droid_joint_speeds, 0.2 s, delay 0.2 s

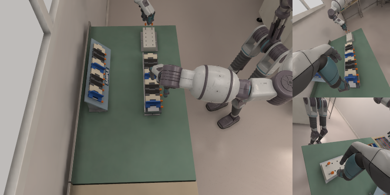R joints 95 66 -97 87 119 -76 -93, 614 -437 145, 3 -11 -99, -28 95 -11, 9, tips 21 37 153, 23 79 155, 8 55 93. L joints 92 34 -75 68 111 -77 -61, 801 126 268, 0 0 -100, 3 100 0, 94, tips 21 0 153, 30 -115 155, 6 -115 155. Torso joints 547. Base. Camera 1166 728 1282, -23 -47 -85, -91 42 1

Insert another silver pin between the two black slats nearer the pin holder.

[-0.03, 0.02, -0.01, -0.09, 0.14, -0.02, -0.11, 0.92, 0.000, 0.000, 0.000, 0.000, 0.000, 0.000, 0.000, 0.000, 0.000, 0.00, 0.00, 0.00, 0.01, 0.00, 0.00, 0.01, 0.20, 0.000, 0.000, 0.000, 0.000, 0.000, 0.000, 0.000, 0.000, 0.000, 0.000, 0.000, 0.000, 0.00]
